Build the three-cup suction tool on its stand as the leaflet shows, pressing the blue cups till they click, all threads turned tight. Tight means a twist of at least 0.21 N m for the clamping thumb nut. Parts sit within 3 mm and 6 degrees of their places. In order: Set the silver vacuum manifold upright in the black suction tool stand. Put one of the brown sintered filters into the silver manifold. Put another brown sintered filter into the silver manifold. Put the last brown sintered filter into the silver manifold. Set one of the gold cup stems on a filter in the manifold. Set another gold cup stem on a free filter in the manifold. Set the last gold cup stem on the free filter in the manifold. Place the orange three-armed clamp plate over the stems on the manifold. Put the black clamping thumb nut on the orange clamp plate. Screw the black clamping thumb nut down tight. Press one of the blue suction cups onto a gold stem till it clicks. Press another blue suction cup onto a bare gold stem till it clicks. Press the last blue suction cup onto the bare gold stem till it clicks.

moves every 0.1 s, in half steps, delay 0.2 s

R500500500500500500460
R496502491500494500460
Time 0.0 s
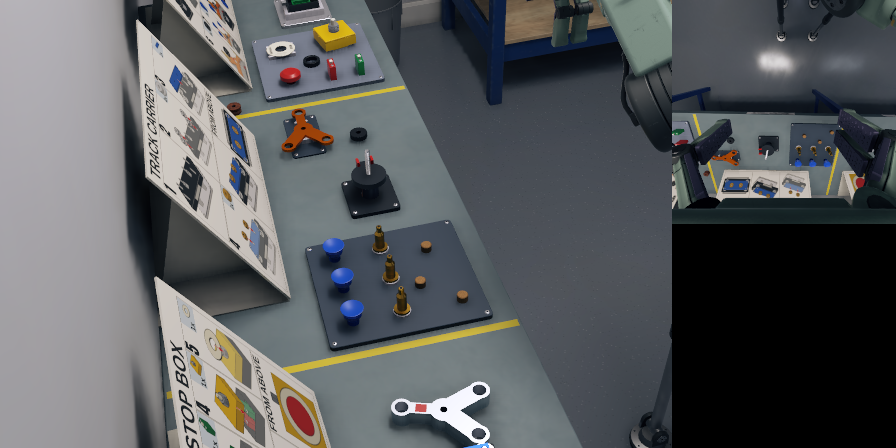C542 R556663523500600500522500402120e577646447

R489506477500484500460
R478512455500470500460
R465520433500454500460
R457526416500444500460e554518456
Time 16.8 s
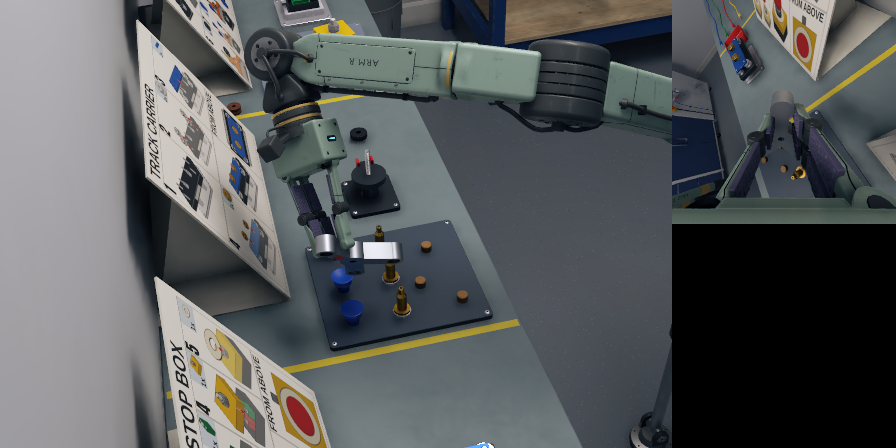C542 R480698455524570433416549521021e551654469

R506506466477478518500
R506508466478478519500
R507508468478478519500
R507510468478480519500
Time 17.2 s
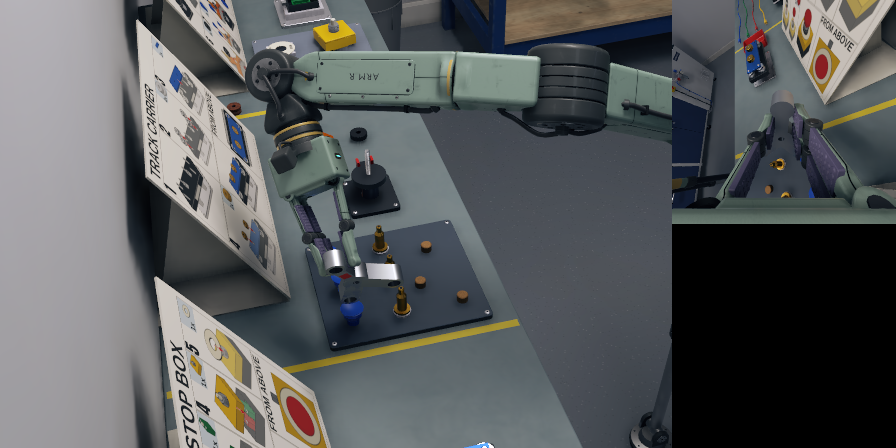C542 R481700448527562426408538498021e551655468

R507512468477482520500
R507514470477482520500
R506516471477482520500
R506518471477482520500
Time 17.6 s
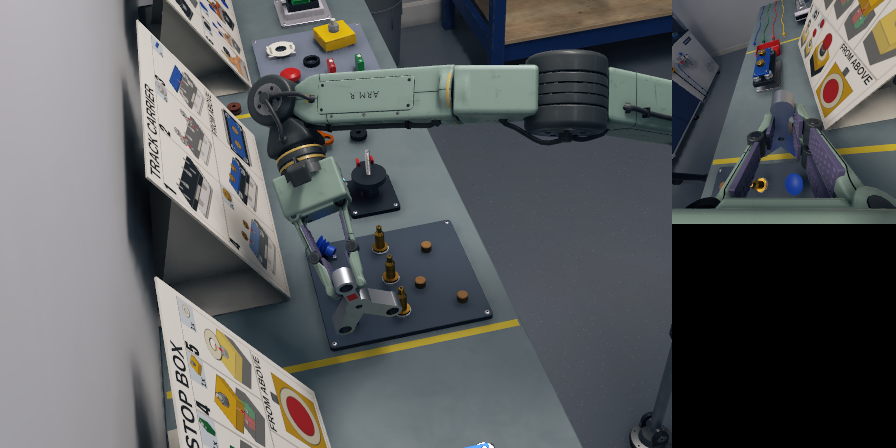C542 R483703440530552420405519477021e551656466

R506520471477484520500
R506524475476486519500
R505530478478490515500
R503534483483494506500
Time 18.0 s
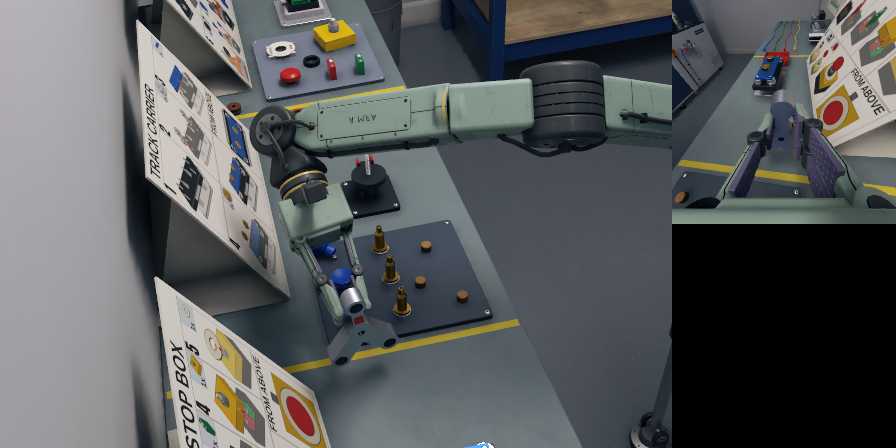C542 R484708434533542415407500464021e549659465

R502530490488498499500
R501518497
hold
hold
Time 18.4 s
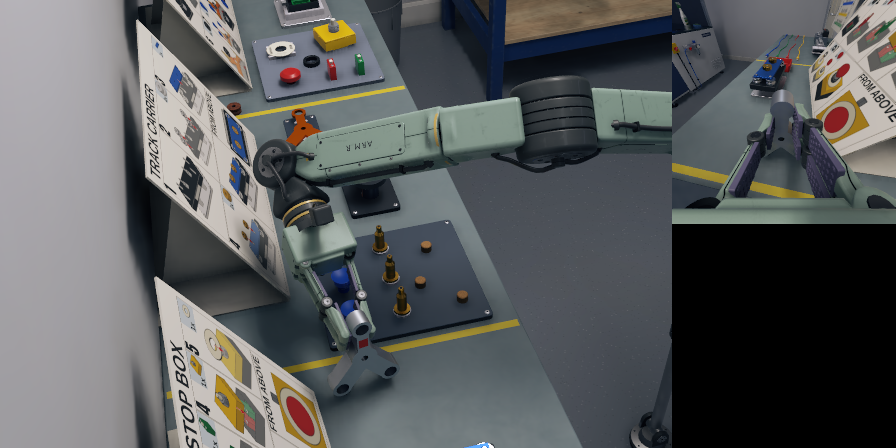C542 R484714432534536413407497463021e547664465

hold
hold
R500508500
R500516500
R500518500
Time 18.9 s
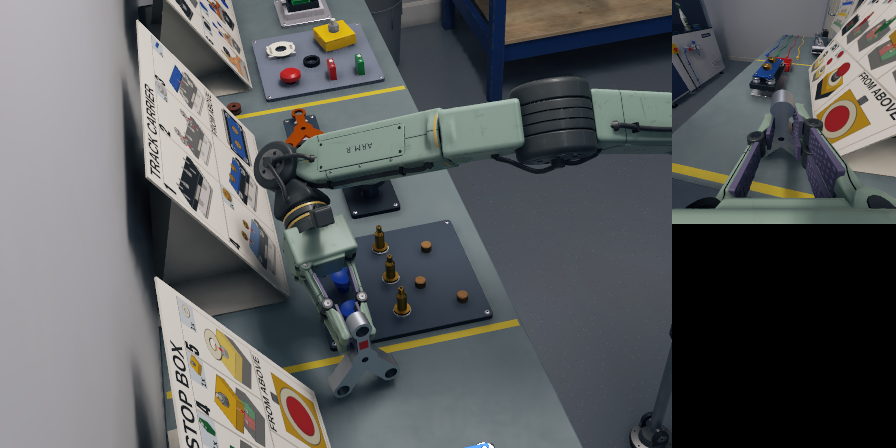C542 R484714432534536413407497463021e547664464

R500512500
hold
hold
R500502500500500500521
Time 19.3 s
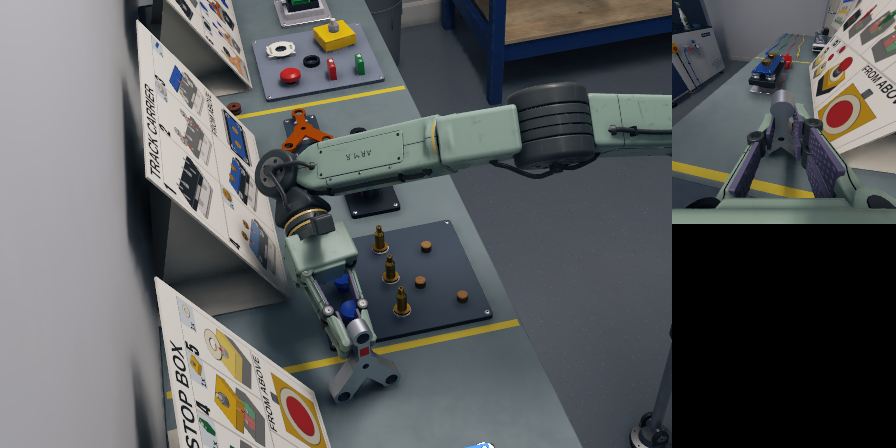C542 R484717432534536413407497463021e547665464

hold
hold
hold
hold
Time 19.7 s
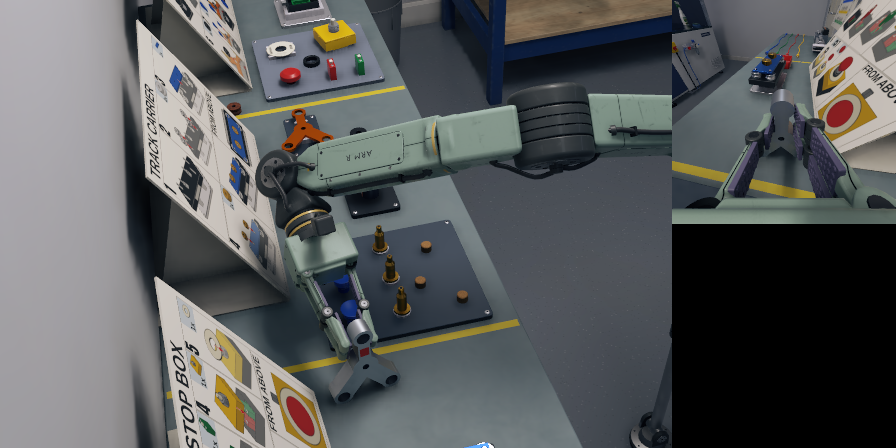C542 R484717432534536413407497463032e547665464

hold
R499498503
R497488512
R493476521503500501500
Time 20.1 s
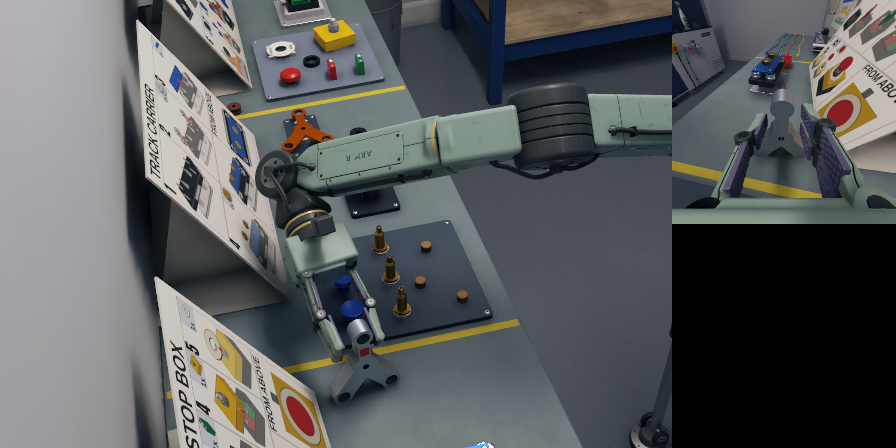C542 R484717432534536413407497463042e547665464

R492472524514500506500
R492474520530500512500
R496470511542500513500
R498468505546504511500
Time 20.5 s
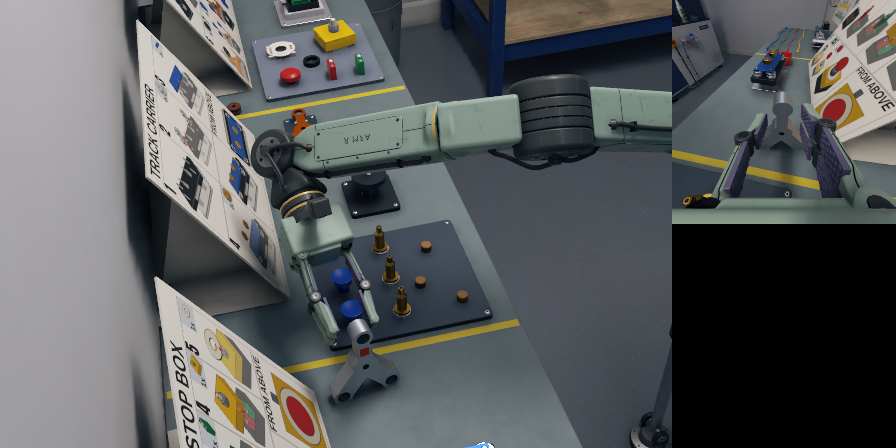C542 R483712437532547418407497463042e548662465

R500472500544514499500
R499478498540526487500
R499482498538532482500
R501482497535534481500
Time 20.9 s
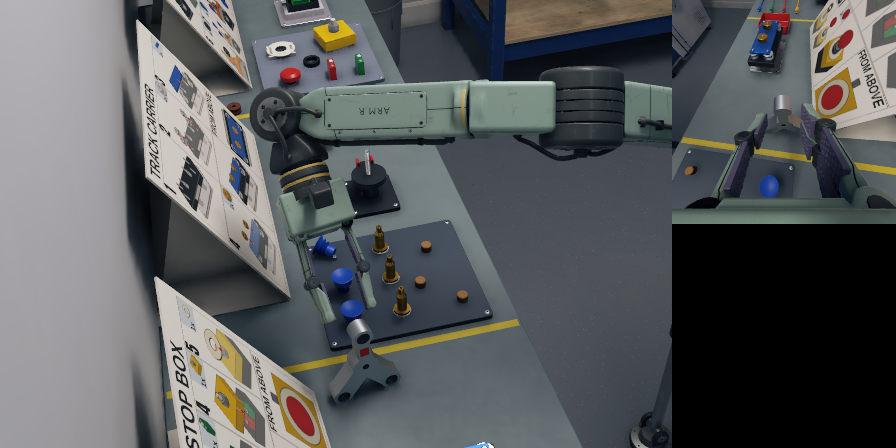C542 R482706437525571434404508473042e555656459

R502482495535536481500
R504482494534538483500
R504484494535540485500
R504484494534542488500
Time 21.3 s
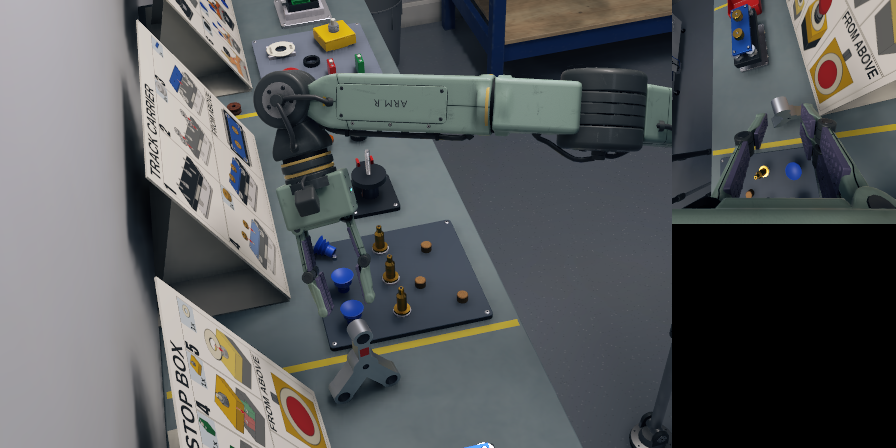C542 R483702436520584449403525504042e560654455

R505486491533542490500
R505486488531542491500
R505486487530544494500
R505488487530544497500
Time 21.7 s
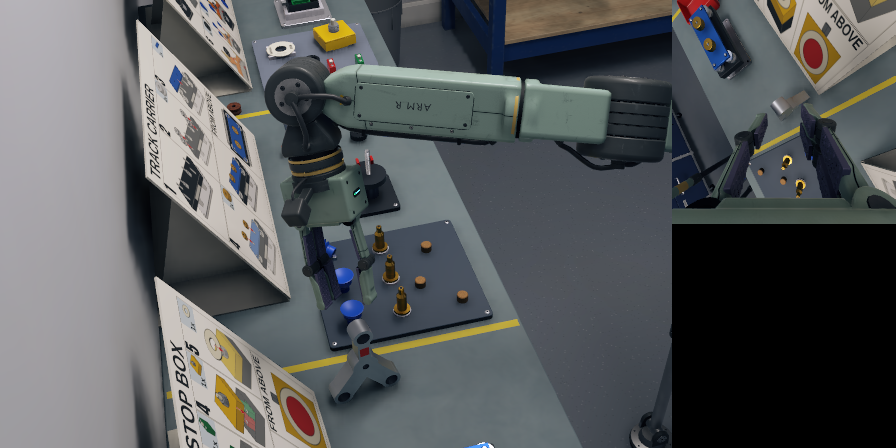C542 R484698434512594468415526545042e565655449

R506490486529544499500
R506492486529546499500
R507492483528548502500
R506494484527546505500
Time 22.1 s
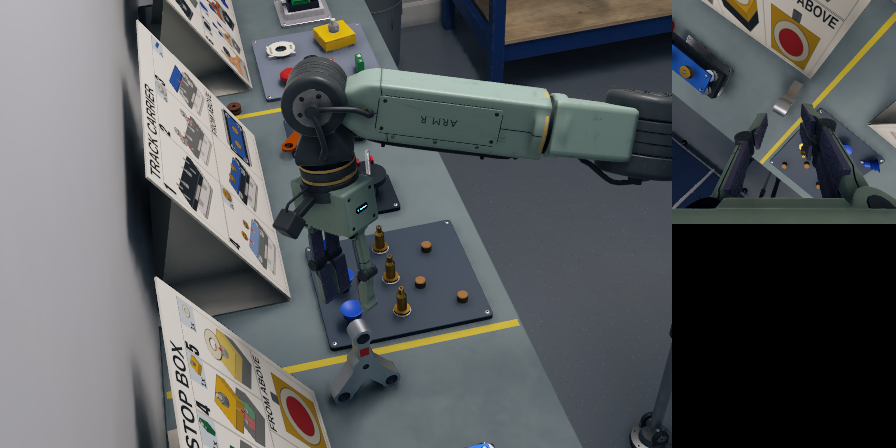C542 R485696432506599484432516572042e569657444

R507498483526546507500
R507500483527548509500
R507500483525548510500
R507502483522546514500
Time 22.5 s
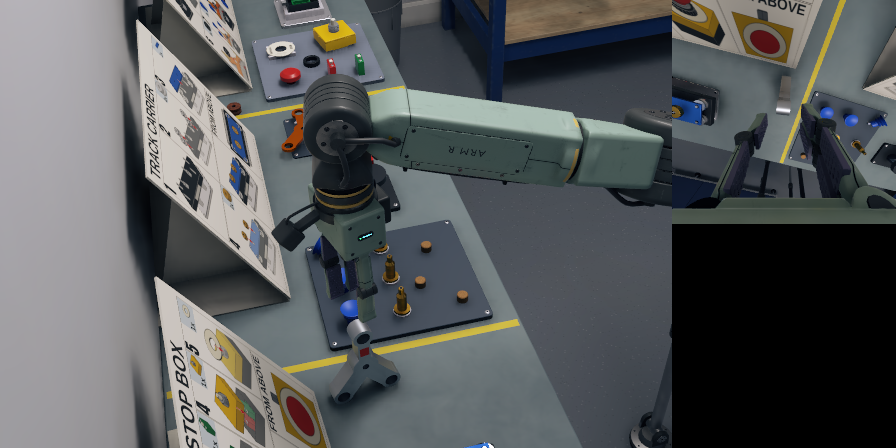C542 R486695428499600503462496592042e572661439

R507504483521546516500
R507506483522546518500
R506508486520546519500
R506510486521544521500
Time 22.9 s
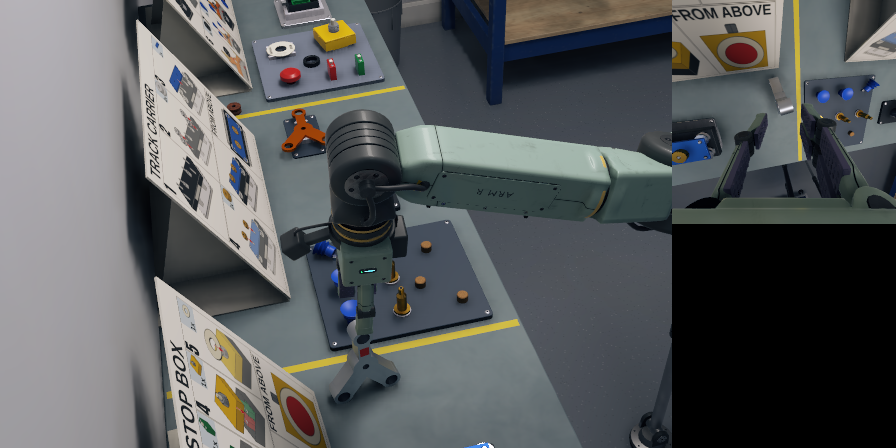C542 R488696424491597522497478598042e575667434

R506510486520544523500
R506512486518542527500
R505512488517542530500
R505514488518542531500
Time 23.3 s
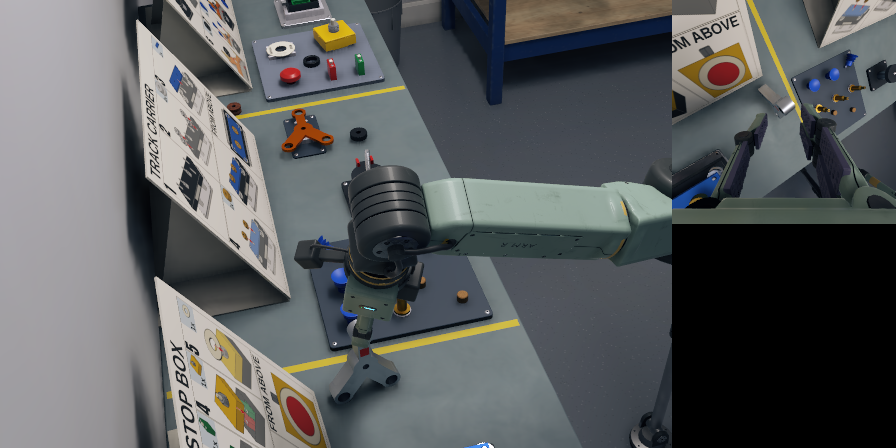C542 R489698421485591539533467588042e577674430

R504514489518540531500
R504516489516538532500
R503516492513538536500
R504516494514536538500
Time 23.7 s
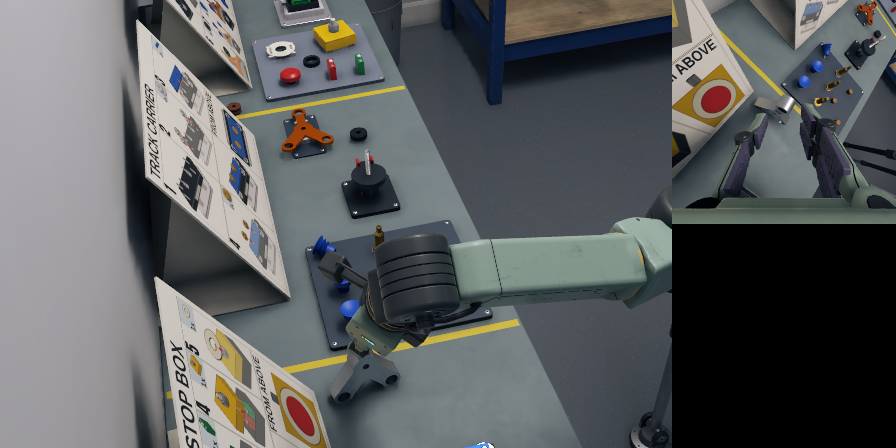C542 R490701419479580556566469569042e577682427

R504518494515534539500
R502520495513532540500
R502520495517526539500
R501522497523518533500
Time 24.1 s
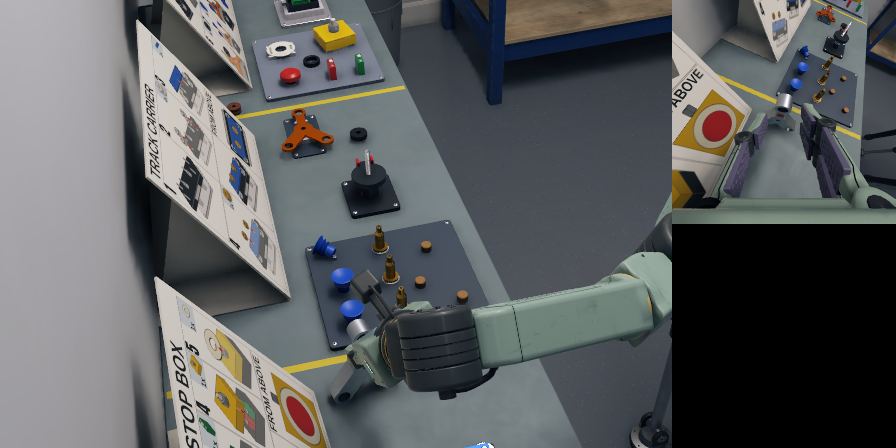C542 R491705418473566570588487546042e578690426

R501530497536510527500
R500534500544504521500
R500534500541500516500
R501528502530500512500
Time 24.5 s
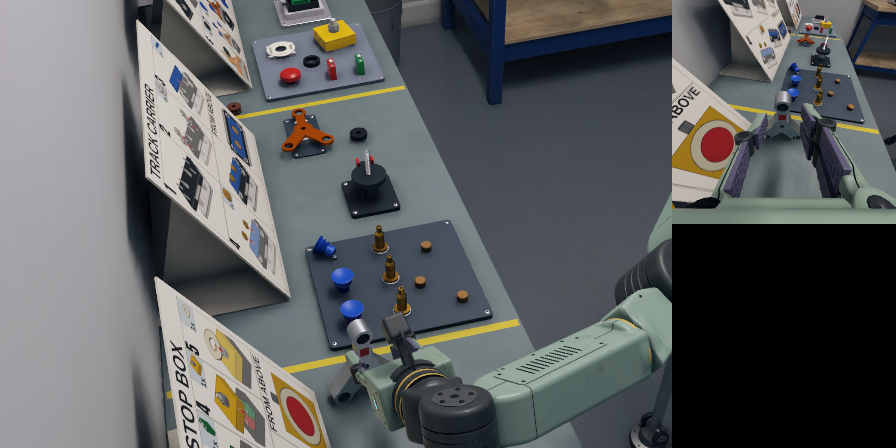C542 R491711417468541585593497537042e576701426

R501514502516500506500
hold
hold
R494504510500500500495
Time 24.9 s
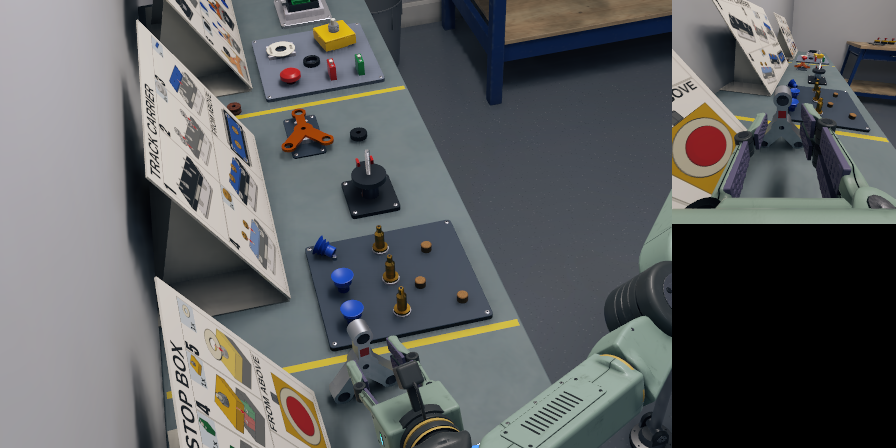C542 R491714417466526590593496536042e575707427

R490506520
R490508525499500503500
R494506523
R494506521
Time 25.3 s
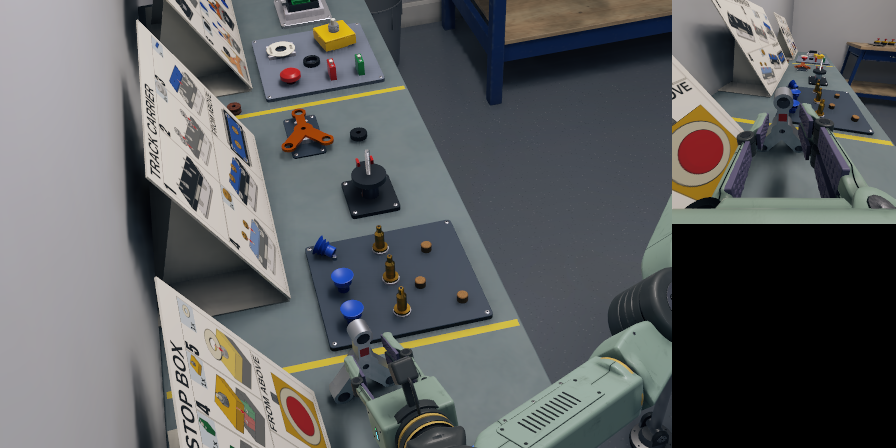C542 R490715421466526590593497536037e577710426

R494504519
hold
hold
R500500500
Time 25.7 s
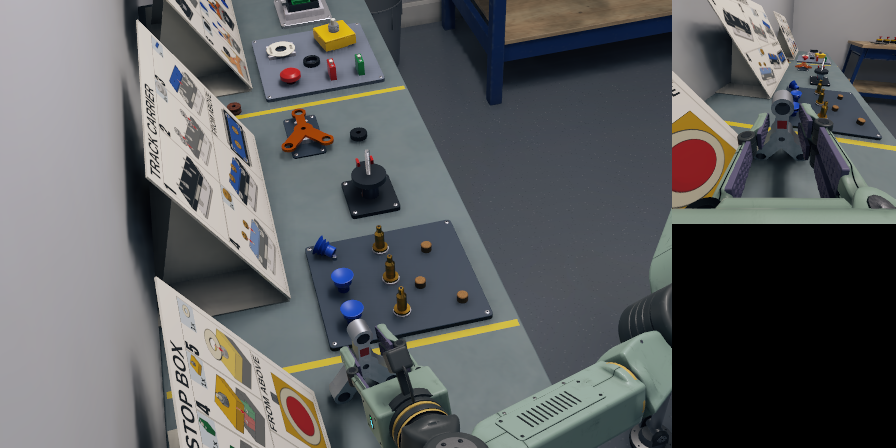C542 R489716425466526590593497536037e579714425

R498500501500500500463
R500500500
hold
hold
hold
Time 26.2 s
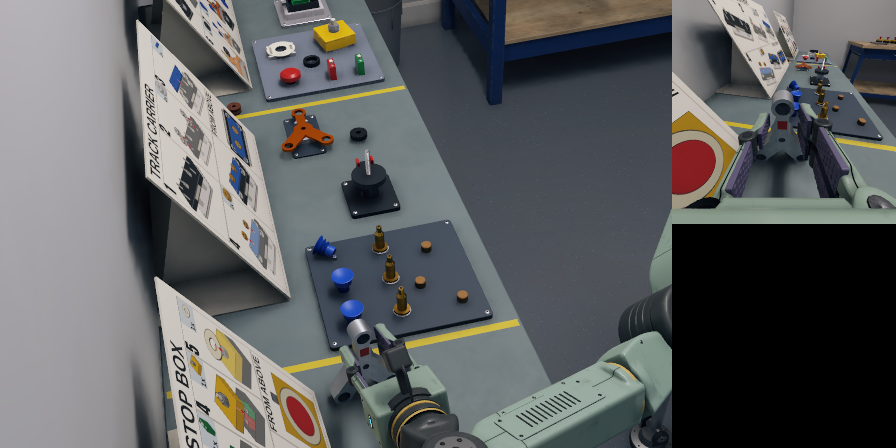C542 R489716425465526590593497536030e580714425

hold
hold
hold
hold
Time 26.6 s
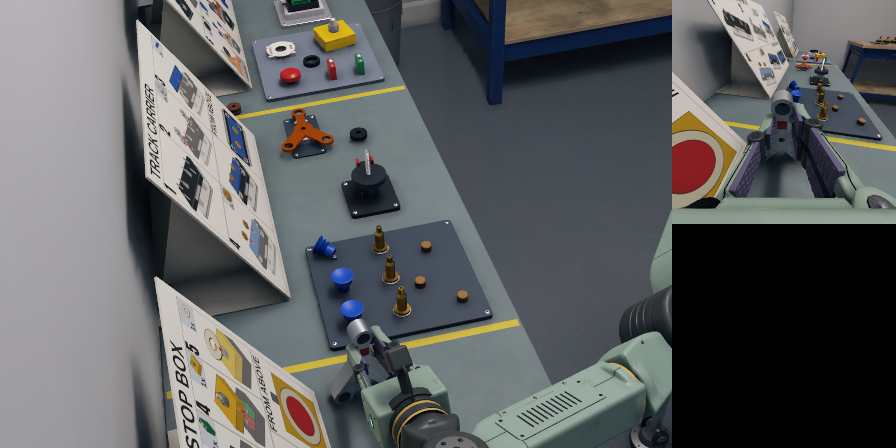C542 R489716424465526590593497536021e580714425

hold
R500482500
R499464503499500498500
R499444507487500495500
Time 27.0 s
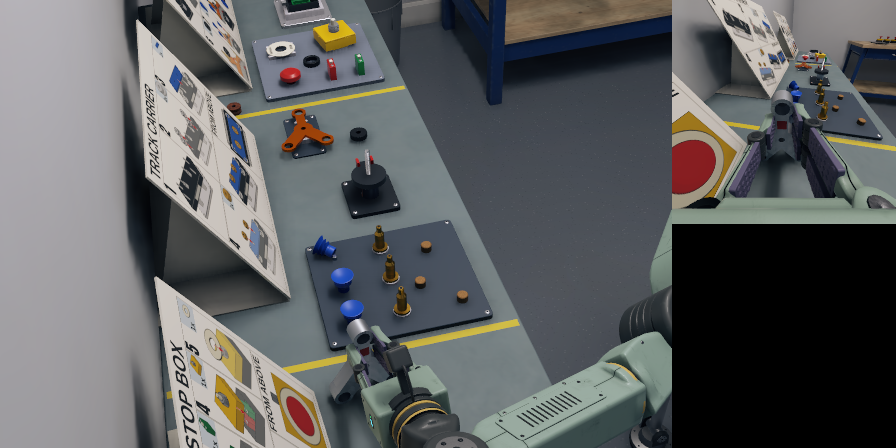C542 R489715424465526590593497536021e579713425

R501438515474502493500
R501438533467504492500
R498450550467504492500
R498466559467502492500e515456490
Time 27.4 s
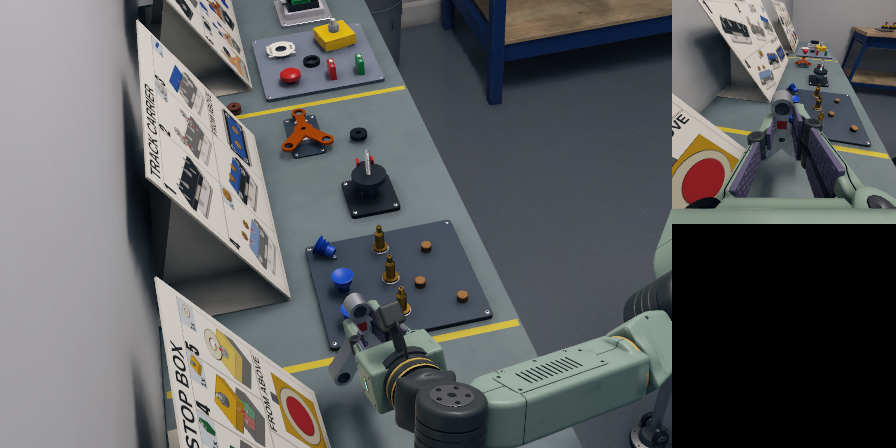C542 R488703428468542585594498535021e580703424

R499472565466502490500e515456495
R498480568468504489500e505456502
R497484571468504489500
R497488571467504492500
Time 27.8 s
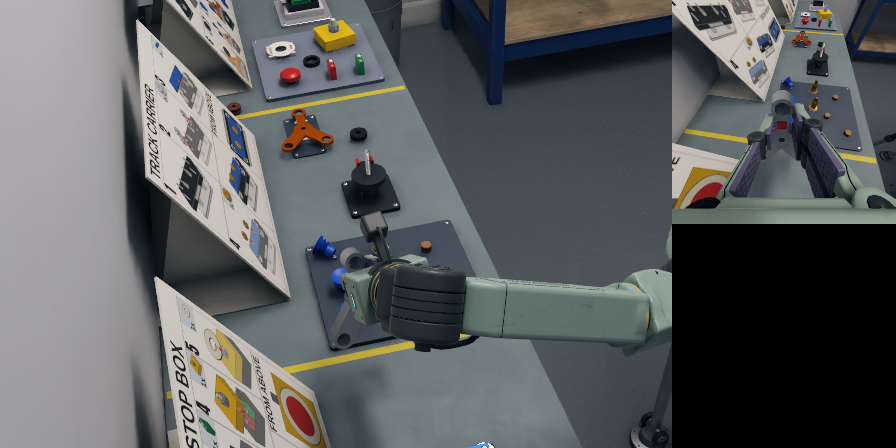C542 R488697442474564572594500534021e583694423

R498492570467504492500
R498494572466504490500
R498496572466502490500
R498498572466502490500
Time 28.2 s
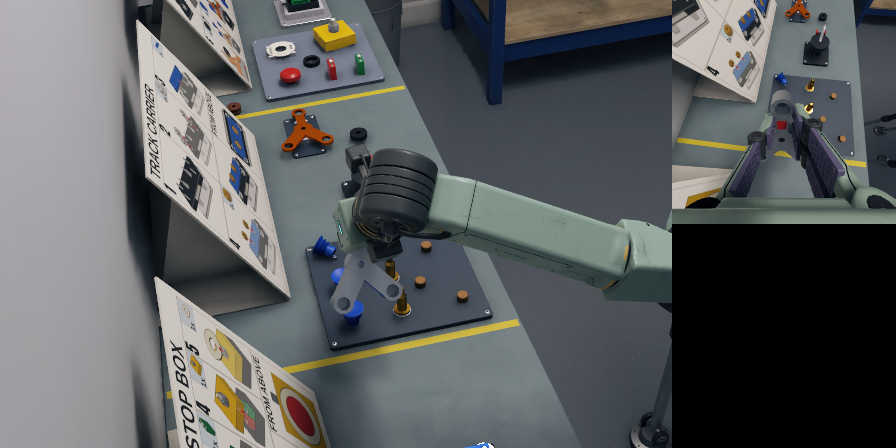C542 R487696458481582554595501531021e580684425

R497500571467504492500
R497500571467504492500
R497500571466504490500
R498500570466504490500
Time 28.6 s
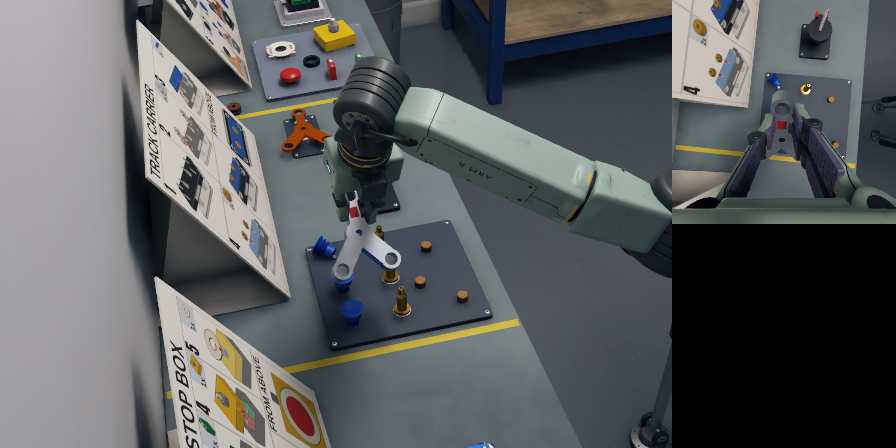C542 R486696473489594532596502528021e574673432

R498502570466502490500
R497504571467502492500
R498504572466504490500
R498506570466504490500
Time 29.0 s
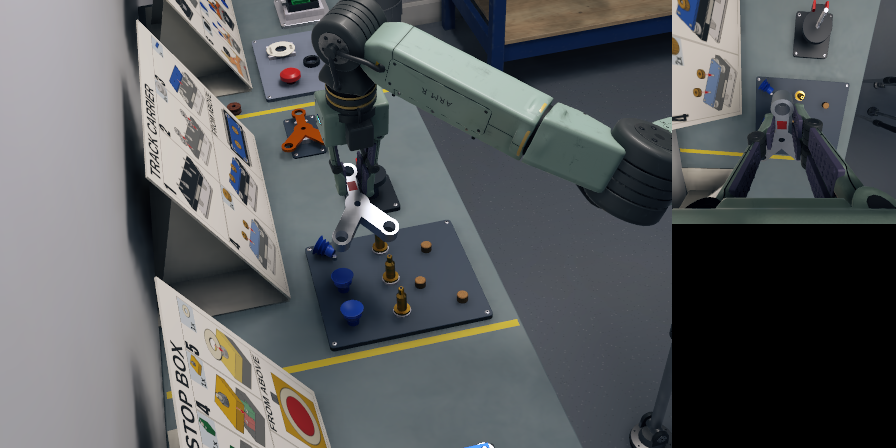C542 R486697489497600507597502526021e564663444

R497506571467504492500
R497506571470502493500
R498506572471502492500
R498508577482502495500
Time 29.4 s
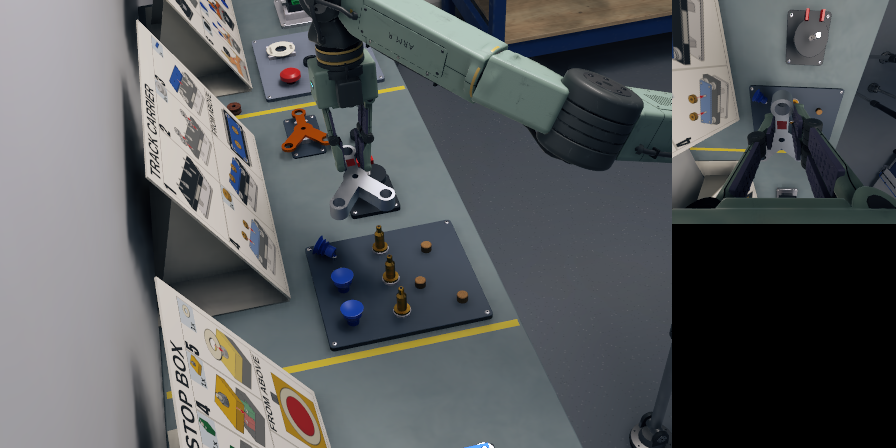C542 R485699506505598480597500523021e553657461

R497510575
R497510557
R497508539
R498502519
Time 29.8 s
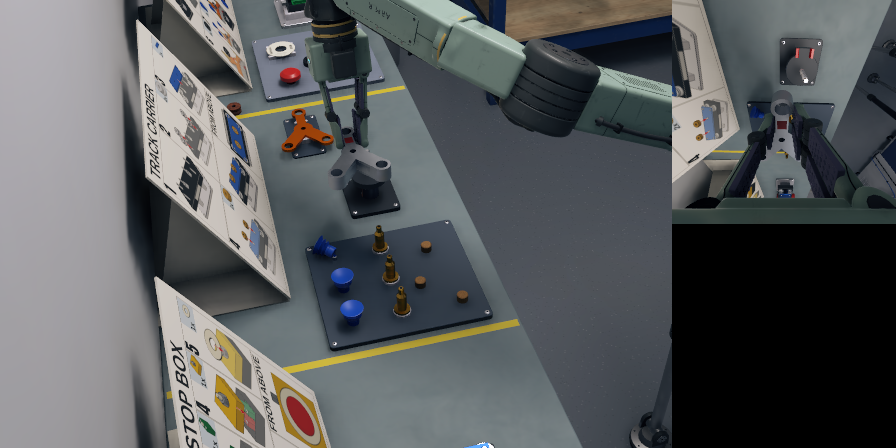C542 R484701519506597475598500522021e546657474

hold
R500498500
hold
R502500504
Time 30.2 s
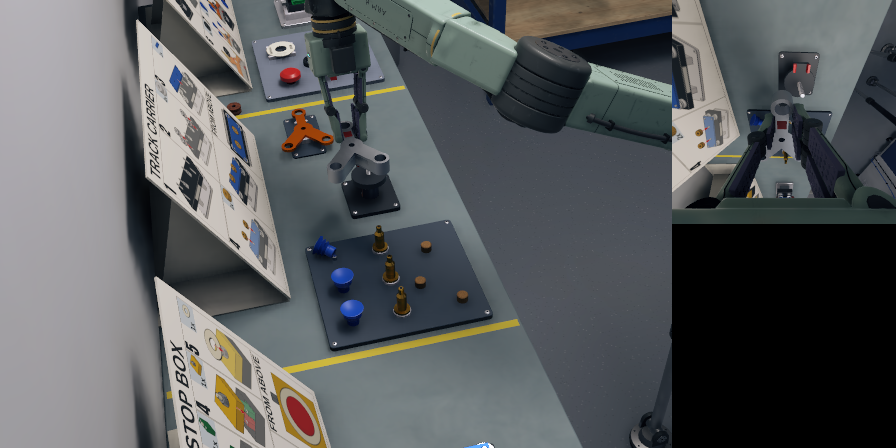C542 R484701522506597475598500522021e545657476

R508504516
R512510530497500499500
R518514540
R520514546
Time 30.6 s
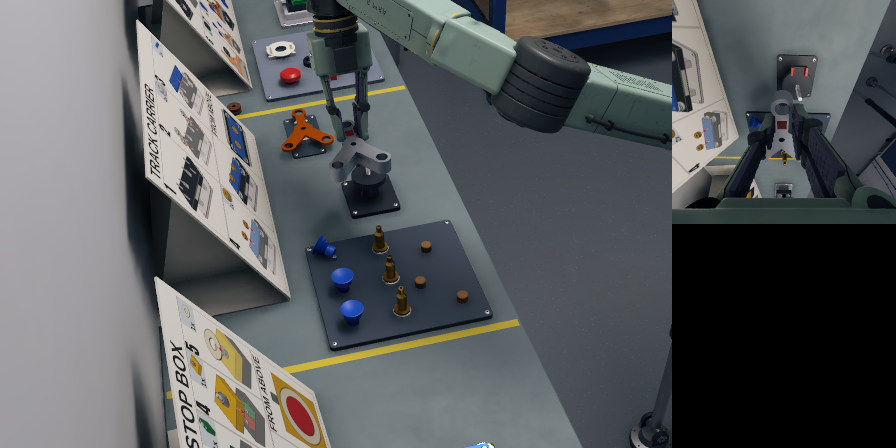C542 R485702525506597475597500522021e545658477

R518514540
R512514530
R505516515
R502520504
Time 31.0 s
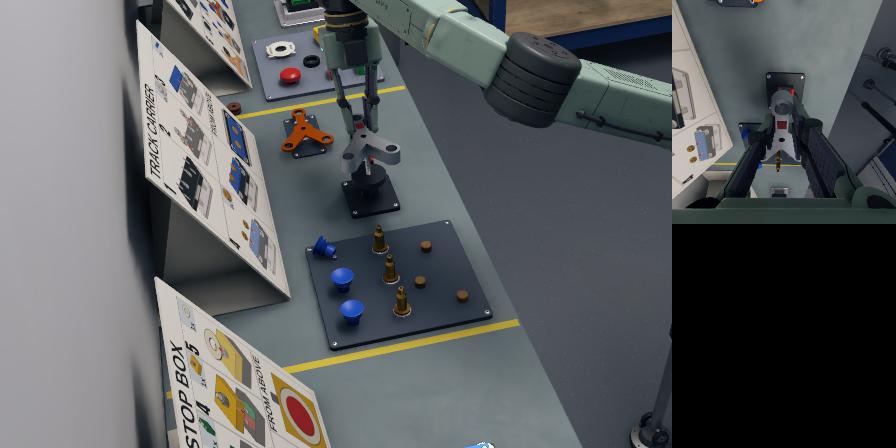C542 R489706533506596474598500522021e543659480

R500526500
R500530500
R500532500
R500534500
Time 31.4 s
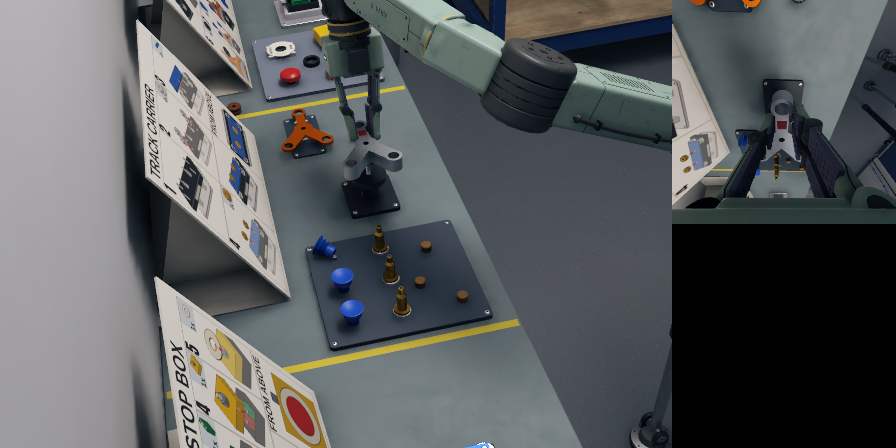C542 R489711534506596474598500522021e542661480

R500532500
R500528500
R502516499
hold
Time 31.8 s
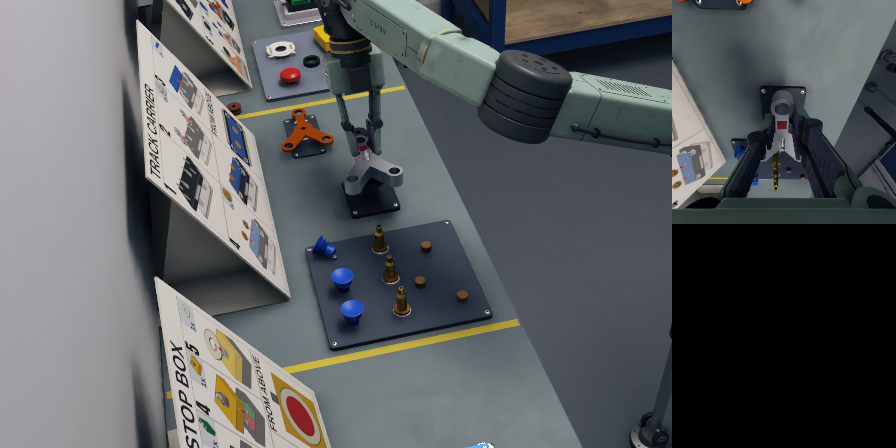C542 R489719534506596474598500522021e541664478

R500500500
hold
R500502500500502500510
R500502500500502500508
R500502500500500500500
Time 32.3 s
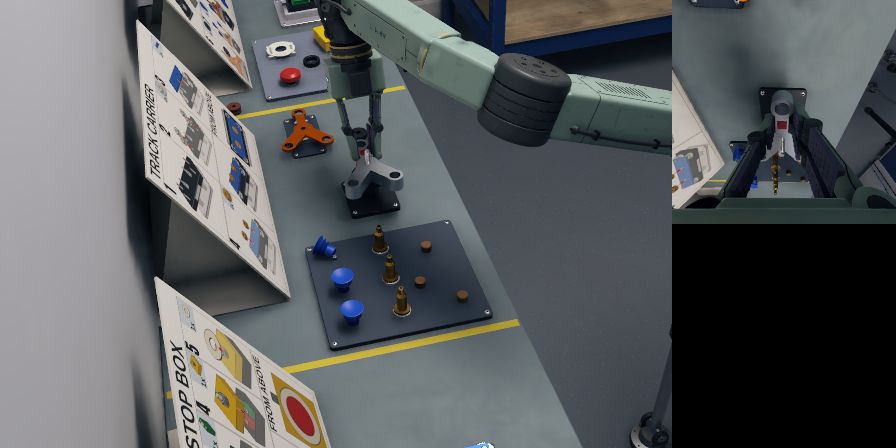C542 R489719534506597474598500522021e541664478

hold
R500496500500500500505
R500484500
R502468499
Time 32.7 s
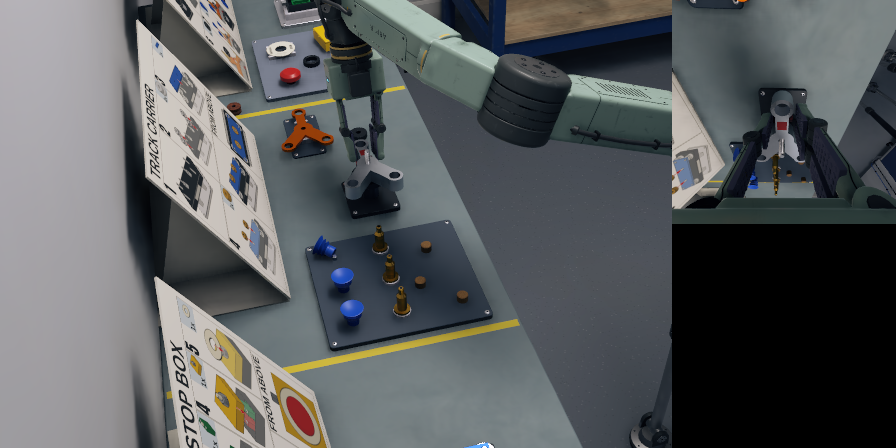C542 R489719534506597474598500522029e541664478

R505452491503500501500
R509446478507500501500
R521452456510500502500
R531468436510500502500
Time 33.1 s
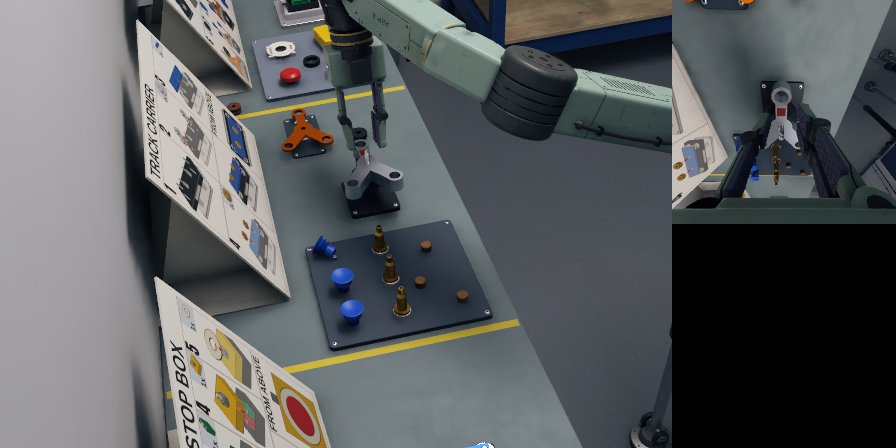C542 R490710532505597477598500522034e544660476

R537490422510500502500
R541506415512500501500e563498405
R541518415512500503500
R540526418512500501500
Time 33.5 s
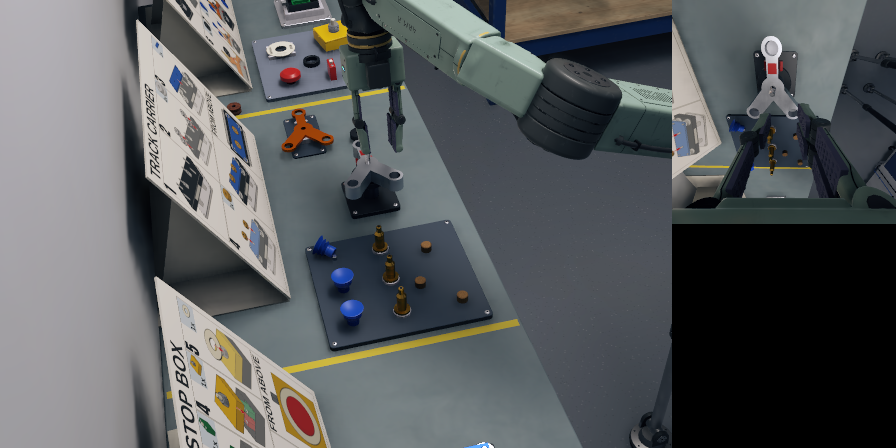C542 R498707516503599485598500521034e555658458

R538536419512498501500
R536544422512498501500
R531548436512500501500
R526552447509500500500
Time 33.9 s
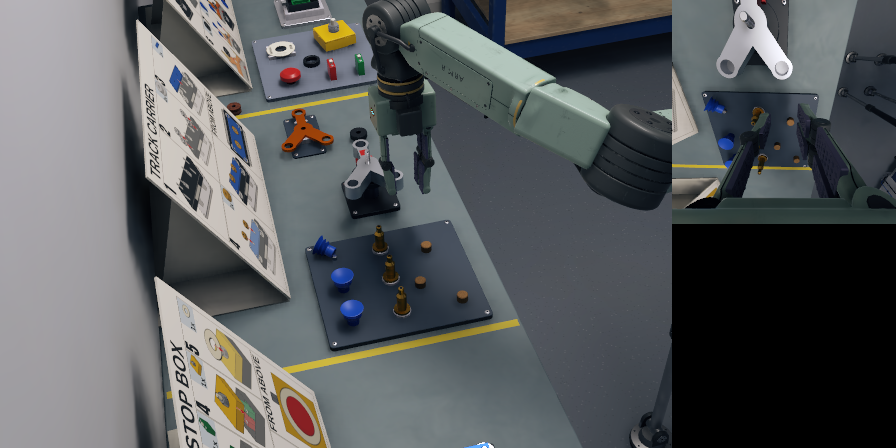C542 R506714498501600494598501522034e570664439

R515544468506500499500
R507534483504500500500
R502518495
hold
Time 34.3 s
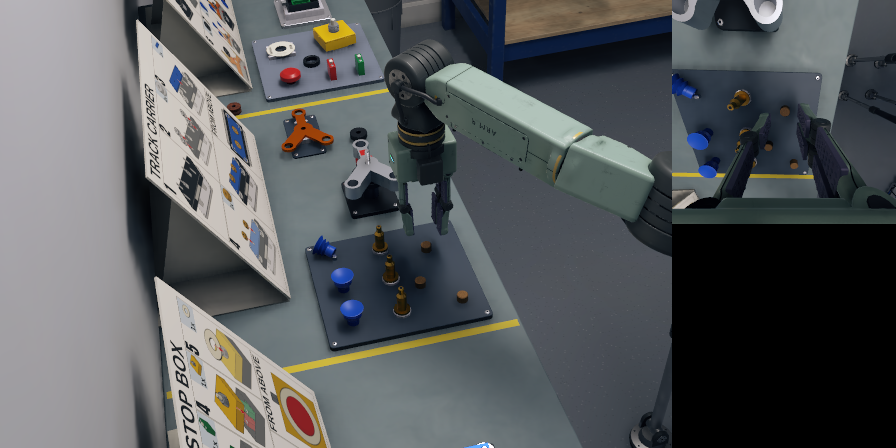C542 R510724491500600499598500522034e577671431

hold
hold
R501512502500500500491
R501526502
R501530502
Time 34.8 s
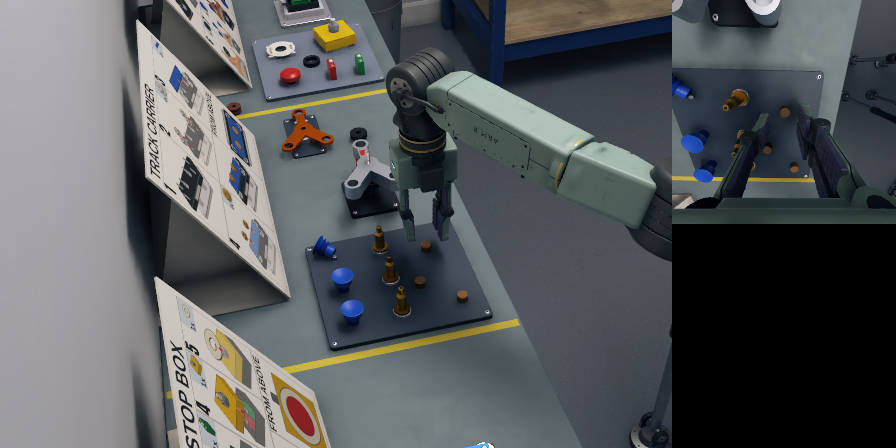C542 R510724490500600500598500522034e577672430

R500526500
R500514500
R500504500
hold
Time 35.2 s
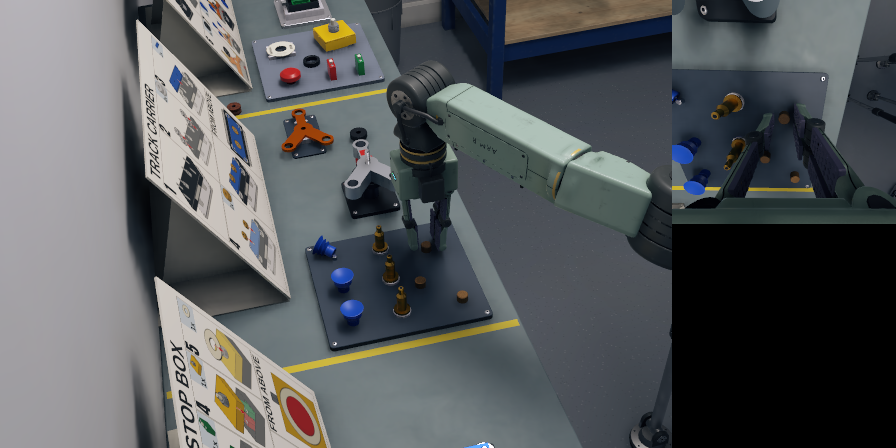C542 R510730491500600500598500522025e577674430

R500500500500500500475
hold
hold
hold
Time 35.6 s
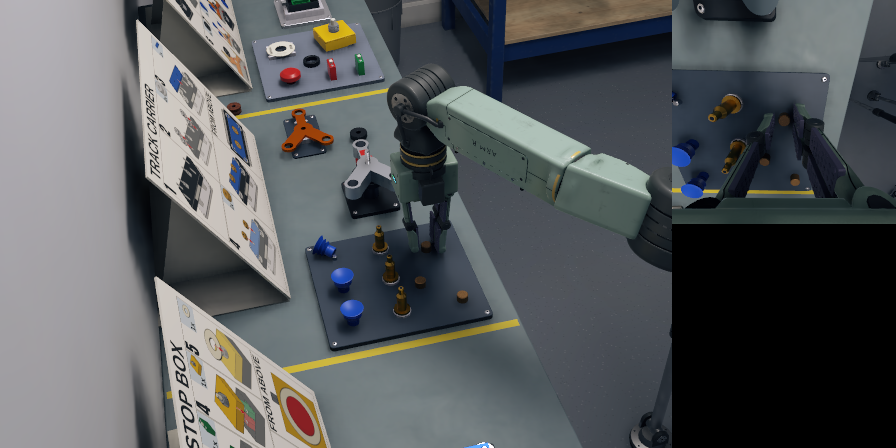C542 R510730491500600500598500522017e577674430

hold
hold
hold
hold
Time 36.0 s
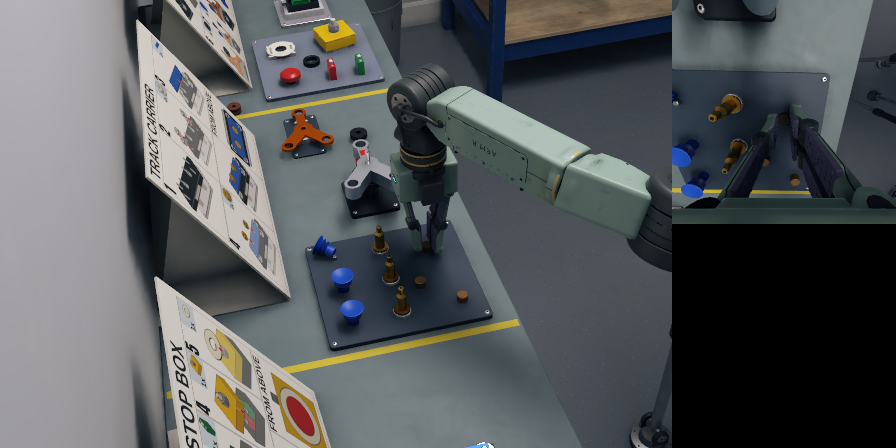C542 R510730491500600500598500522014e577674430

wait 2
R500488500
R498474505
R493458517
R485448529
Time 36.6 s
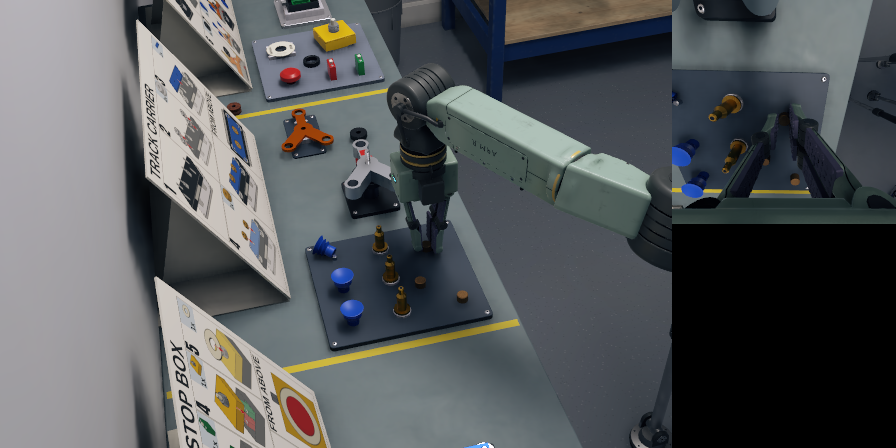C542 R510729491500600500598500522014e577673430

R476442547500500500500
R471440563
R467446574
R463454578
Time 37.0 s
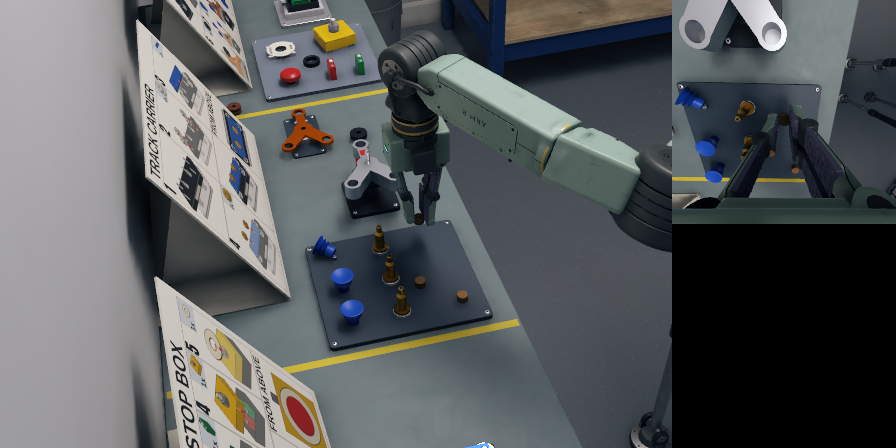C542 R506717499500600500598500522014e569667438

R461460584
R459468585
R460478586
R459486585
